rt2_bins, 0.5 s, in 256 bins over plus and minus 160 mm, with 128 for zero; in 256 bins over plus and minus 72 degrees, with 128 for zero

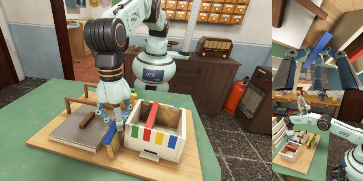R 692 -98 95, 3 12 -99, 11 99 12, 18, tips 0 -22 146, 11 10 144, -12 10 143. Base. Camera 1016 -17 391, -88 -9 -47, -14 99 7

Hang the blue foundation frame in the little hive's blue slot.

0 120 122 185 128 128 128 250 128 128 128 128 128 128 128 128 128 128 128 128
